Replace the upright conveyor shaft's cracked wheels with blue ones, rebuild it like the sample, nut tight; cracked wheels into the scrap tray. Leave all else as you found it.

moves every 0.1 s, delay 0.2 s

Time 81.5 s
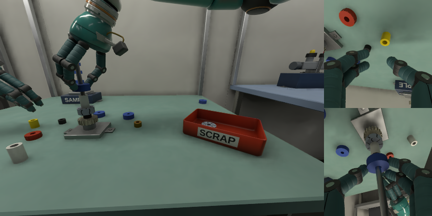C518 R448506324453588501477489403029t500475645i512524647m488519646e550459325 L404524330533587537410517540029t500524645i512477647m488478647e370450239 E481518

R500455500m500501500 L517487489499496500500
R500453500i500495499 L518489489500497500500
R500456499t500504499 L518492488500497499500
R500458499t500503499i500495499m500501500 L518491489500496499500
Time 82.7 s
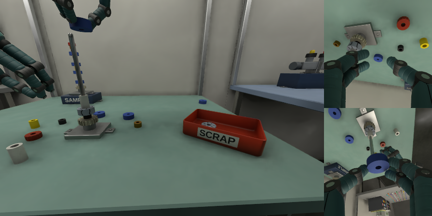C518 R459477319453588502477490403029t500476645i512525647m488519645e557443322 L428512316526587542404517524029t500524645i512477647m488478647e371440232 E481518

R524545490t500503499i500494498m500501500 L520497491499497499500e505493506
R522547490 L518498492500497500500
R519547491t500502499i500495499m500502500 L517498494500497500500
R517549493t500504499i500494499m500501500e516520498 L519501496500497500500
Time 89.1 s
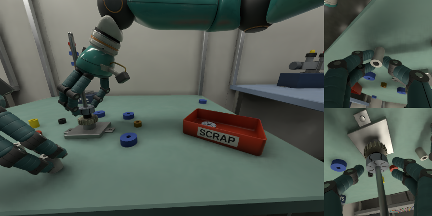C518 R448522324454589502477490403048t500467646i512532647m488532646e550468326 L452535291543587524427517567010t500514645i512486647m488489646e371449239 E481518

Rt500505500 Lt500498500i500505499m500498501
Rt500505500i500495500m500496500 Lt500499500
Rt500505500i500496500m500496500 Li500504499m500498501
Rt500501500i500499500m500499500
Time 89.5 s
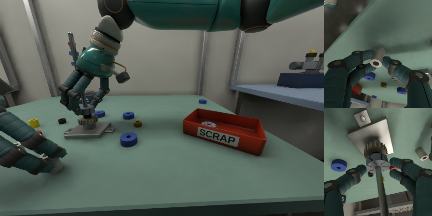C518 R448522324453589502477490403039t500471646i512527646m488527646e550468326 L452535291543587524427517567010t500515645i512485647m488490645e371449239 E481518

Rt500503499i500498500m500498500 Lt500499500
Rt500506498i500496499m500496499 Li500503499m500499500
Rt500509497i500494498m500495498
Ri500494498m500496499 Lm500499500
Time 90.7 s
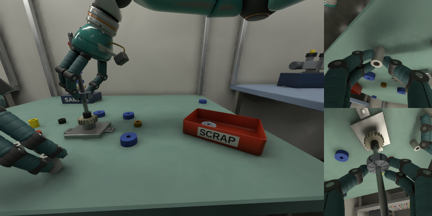C518 R448510324453588502477490403028t500476645i512524646m488519645e550462325 L452535291543587524427517567012t500516646i512486647m488488646e371449239 E481518

R500453499e497475496
R499451499
R500455499
R500456499
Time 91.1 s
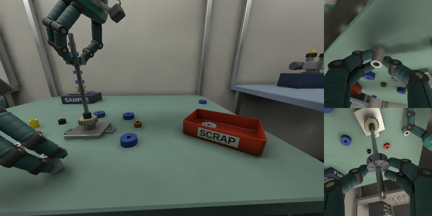C518 R448490324454589502477490403028t500476645i512524646m488518645e549451324 L452535291543587524427517567012t500516646i512486647m488488646e371449239 E481518

R501465499500499500500
R508476499
R517489499500498500500t500508498i500491498m500499500
R531502499500496501500e532501501
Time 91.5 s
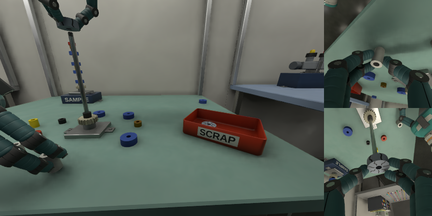C518 R448473324454589501478490403028t500477645i512525646m488518645e547443322 L452534291543587524427517567012t500516646i512486647m488488646e371449239 E481518

R542512499500495500500
R549517499500494500500
R549519498500493500500t500506498i500492498
R549521498500493499500t500505499m500501501
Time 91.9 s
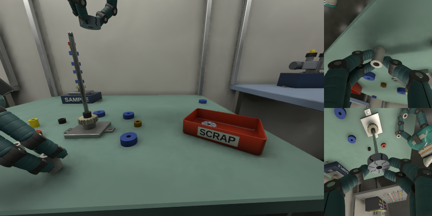C518 R463474323453588499484490402027t500477645i512525646m488518645e560443322 L452534291543587524427517567012t500516646i512486647m488488646e371449239 E481518

R548522498499494499500e549511488
R549523498499494500500
R548522498500493500500t500504499i500493499m500501500
R548524498500493499500t500503499i500494499m500502500
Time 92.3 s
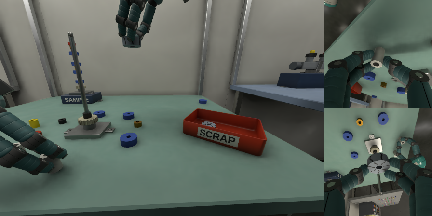C518 R485484322453588494493489401028t500477645i512525646m488519645e581450319 L452535291543587524427517567012t500516646i512486647m488488646e371449239 E481518

R546524498500494499500t500502499i500495499 L500500500
R546526498500494499500m500502500
R546526498500493500500i500494498
R547527498499493500500t500506499i500492498m500498500
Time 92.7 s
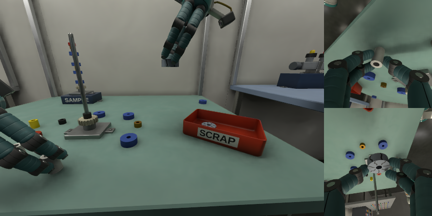C518 R505494321454588490503490401030t500476645i512526647m488520646e601454309 L452535291543587524427517567012t500516646i512486647m488488646e371449239 E481518

R545527498500494499500t500508498i500491498m500497500
R544529499500494499500i500491498m500496499
R542531498500493500500
R537533499500494500500t500505499i500492499m500500499
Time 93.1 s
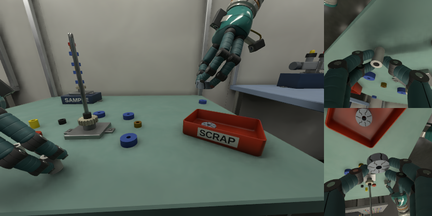C518 R525506320456588485512490401028t500477645i512525646m488519646e616452294 L452535291543587524427517567012t500516646i512486647m488488646e371449239 E481518

R530534499500495499500t500504499i500494499m500502501
R519534499500496499500t500502499m500503501
R508533500i500495499m500503501
R501531501500499500500t500502500m500503501
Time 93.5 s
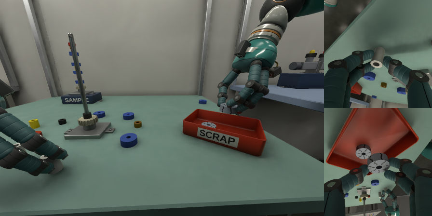C518 R540521319457588481520489403028t500477646i512525647m488518645e622449285 L452535291543587524427517567012t500516646i512486647m488488646e371449239 E481518

R500528501i500494499m500502501
R500521500t500505499i500492498m500499500
R500513500i500494498
R500506500i500495499m500499500
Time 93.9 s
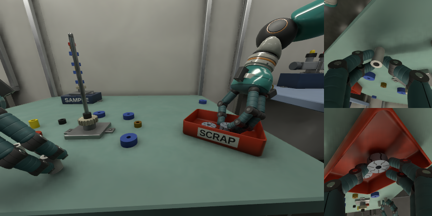C518 R541534319457588480522489403030t500475646i512525647m488521646e621453288 L452535291543587524427517567012t500516646i512486647m488488646e371449239 E481518

Rt500503499
Ri500496499m500501500
hold
Rt500501500i500497500 Lt500499499i500502499
R500500500i500499500 Lt500499500i500501500
R500499500t500499500i500501500 Lt500501500i500499500m500499500
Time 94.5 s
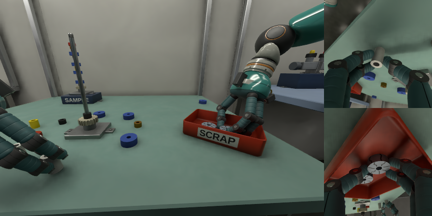C518 R541536319457588481522489403029t500476645i512525647m488521646e621455288 L452535291543587524427517567012t500516646i512486647m488488646e371449239 E481518

Rt500498500i500502500m500502500 Lt500502500i500498500m500497500
R500498500t500496500i500503500m500504500 L500498500t500504500i500496500m500496500
R500491500t500495500i500504500m500505500 L500490500t500505500i500495500m500495500
R500483500t500494500i500504500m500507501 L500480500t500511500i500489500m500488501
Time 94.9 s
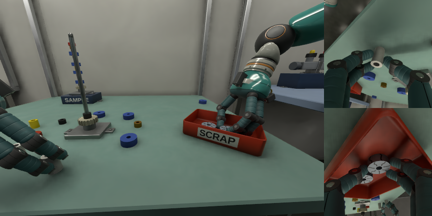C518 R541536319457588480522489403032t500475646i512527647m488522646e621455288 L452535291543587524427517567015t500517646i512484647m488487646e371449239 E481518

R500475499i500502500m500506501 L500466500500499500500t500514499i500485499m500483500
R499471499 L500455501500497500500m500486500e502476485
R495475499500501500500 L500449504500496500500e502475484
R487482498500503500500 L500447507500495501500i500497500
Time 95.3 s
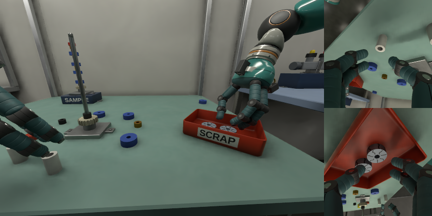C518 R541527319457588481522489403044t500469646i512530647m488529647e622452286 L452524291542587525426517565039t500529646i512473647m488474647e370445236 E481518

R473488496500506500500e493502511 L498448512500495501500t500501500
R460493494500508500500e488509521 L497449516501495500500m500499500
R452497493500509500500 L496452521501495500500
R450500493500510501500 L495454526500495501500
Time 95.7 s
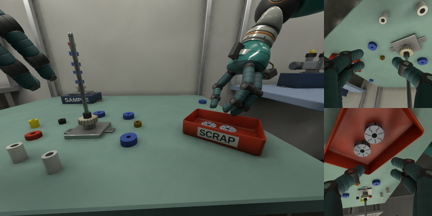C518 R533520318456589484516490402045t500468646i512530647m488530647e621450287 L451501295539588528421516560048t500533645i512468646m488468646e371436230 E481518

R449501493500511501500 L495457532500495501500
R450504493500511500500 L494462537501495500500
R449505493500510500500 L492469542501494500500e515488520
R450506493500510501500 L490477546501494501500
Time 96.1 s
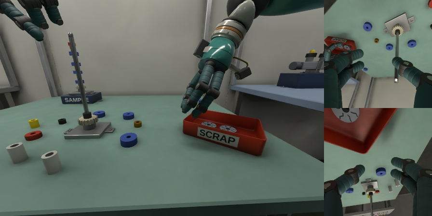C518 R511520315454588490501490401045t500468646i512530647m488530647e612458301 L449481308536588532417515554049t500533645i512467647m488468646e375430233 E481518

R452508493500511501500e457516528 L490489550501494501500
R454510493499510500500e455515525 L490502552501494501500
R461512495499508500500 L490517548501494501500
R470514496500507500500 L491529543501494501500
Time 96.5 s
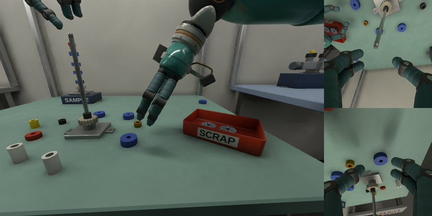C518 R489523312453588497486490401045t500468646i512530647m488530647e594467315 L445474328532588535412514546049t500533645i512467647m488468646e382426243 E481518

R484514498501505501500 L493538536501494500500
R494513498 L494545529501494501500
R499508499500501500500 L496550522501494501500
L497550517501494501500
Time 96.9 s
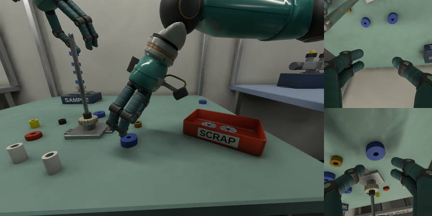C518 R478529310453588501478490403045t500468646i512530647m488530647e580473321 L441487345529588538409513539049t500533645i512468647m488468646e388432256 E481518

L497552513501494501500e505517513
L498552509501495501500e506516513
L499550505500495501500
L499543503500495500500
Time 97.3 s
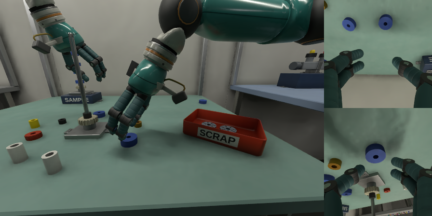C518 R478530310453588501477490403045t500468646i512530647m488530647e580474321 L440509352524588541406511531049t500533645i512468647m488468646e390439263 E481518

L500533501500497500500
L500523500
L500512500500499500500
hold
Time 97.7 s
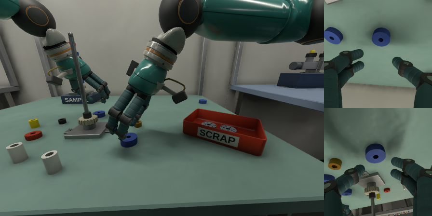C518 R478530310453588501477490403045t500468646i512530647m488530647e580474321 L440526353521588542404511526049t500533645i512468647m488468646e392447267 E481518

hold
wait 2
R501504500 L501503500
R501508500 L501508499
R500512500 L500515499
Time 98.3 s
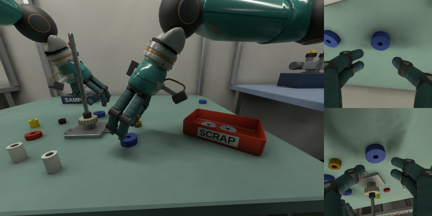C518 R478530310453588501477490403045t500468646i512530647m488530647e580474321 L440528353521588542404511526049t500533645i512468647m488468646e392448268 E481518

R500513501 L500519500
R500511501 L500518500
R500508500 L500512500
L499506500
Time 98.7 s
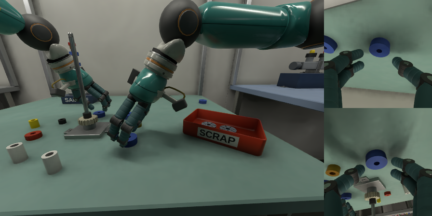C518 R479535310453588501477490403045t500468646i512530647m488530647e580477321 L440534353521588542404511525049t500533645i512468647m488468646e393451269 E481518

hold
hold
hold
L501500500t500492500i500505500m500505500
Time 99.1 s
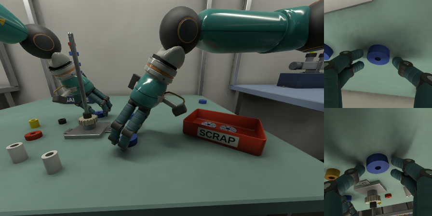C518 R478536310453588502477490403044t500469646i512530647m488530647e580478321 L440537353521588542404511526049t500533645i512468647m488468646e393453270 E481518

Lt500490500
Rt500499500 L500501500t500496500i500505500m500505500
L500501500t500496500i500505500m500505500
Li500505500m500505500
Lt500499500i500501500m500501500
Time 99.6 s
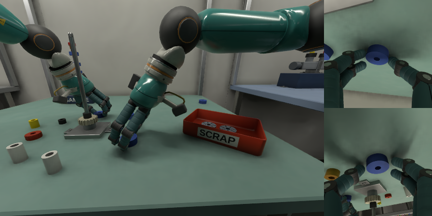C518 R478537310453588502477490403045t500468645i512530647m488530647e580478321 L440538353521588542404511526037t500526645i512472647m488473646e393453270 E481518

Lt500497499i500502499m500501499
Lt500494498i500505499m500503499
Lt500492498i500506499m500505499
L500498500i500507498m500504499
